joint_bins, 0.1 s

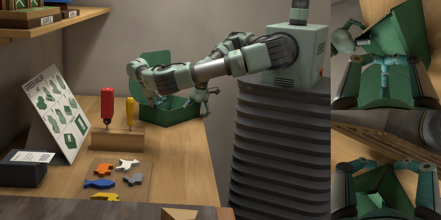R joints 84 28 -111 109 -145 100 129, 468 -167 873, 16 -24 -96, -28 92 -28, 46, tips 0 -31 135, 24 14 134, -30 17 135. L joints 69 23 -74 68 -92 80 89, 564 4 953, -13 -70 -70, 14 69 -71, 0, tips 0 4 131, 7 -6 133, -7 -7 133. Torso joints 426. Base. Camera -312 1636 1438, 45 -85 -27, -88 -48 5

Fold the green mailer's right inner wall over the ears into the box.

124 136 133 132 127 119 129 73 128 128 128 127 128 127 129 127 127 128 128 128 128 128 128 128 0 128 128 128 128 128 128 128 128 128 128 128 128 128
